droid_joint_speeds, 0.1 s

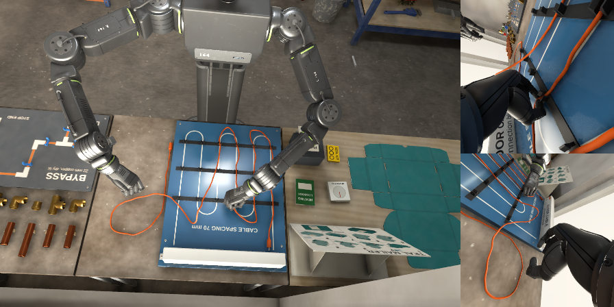R joints 87 60 -104 88 114 -39 -63, 569 -269 163, 23 -7 -97, 31 95 0, 12, tips 14 22 91, 15 57 91, 5 36 63, -8 34 55, -18 33 50. L joints 53 34 -80 79 80 -31 -64, 563 76 20, 43 -1 -90, 0 100 -1, 0, tips 15 -30 90, 16 -43 92, 6 -37 53, -9 -36 47, -18 -35 43. Torso joints 782. Base. Camera 914 -16 1137, -46 6 -89, -3 100 9

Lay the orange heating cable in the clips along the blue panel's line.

[0.00, 0.00, 0.00, 0.01, -0.01, 0.00, 0.01, 0.85, 0.000, 0.000, 0.000, 0.000, 0.000, 0.000, 0.000, 0.000, 0.000, 0.000, 0.000, 0.000, 0.000, 0.000, 0.000, 0.00, 0.01, 0.00, 0.01, -0.01, 0.00, 0.01, 0.90, -0.005, 0.050, 0.010, -0.010, -0.062, 0.010, 0.000, 0.005, 0.018, 0.000, 0.010, 0.026, 0.000, 0.005, 0.011, 0.000, 0.000, 0.000, 0.00]
